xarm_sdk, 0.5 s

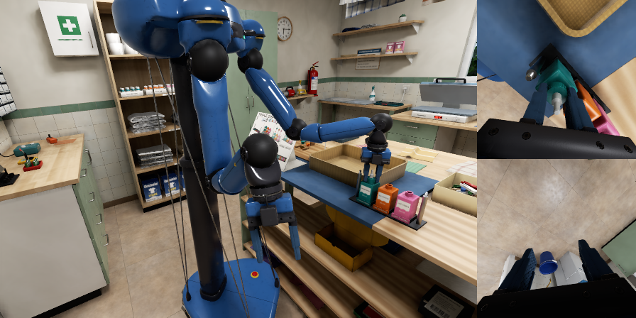R 326 -472 181, 22 -23 -95, 96 20 18, 69. L 602 100 114, 0 0 -100, 100 -4 0, 31. Base. Camera 391 -864 555, -32 87 -36, 95 32 -5
right.set_servo_cartesian([325.8, -471.7, 180.7, 169.4, 15.5, 98.7])
right.set_gripper_position(622)
left.set_servo_cartesian([601.9, 100.2, 113.9, -179.8, 0.0, 87.6])
left.set_gripper_position(280)
base.move(0.0, 0.0, 0.0)

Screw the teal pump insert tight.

right.set_servo_cartesian([326.3, -471.4, 180.7, 169.4, 15.6, 98.7])
left.set_servo_cartesian([603.1, 100.4, 114.5, -179.8, 0.0, 87.1])
left.set_gripper_position(389)
base.move(-0.1, 0.1, 0.0)
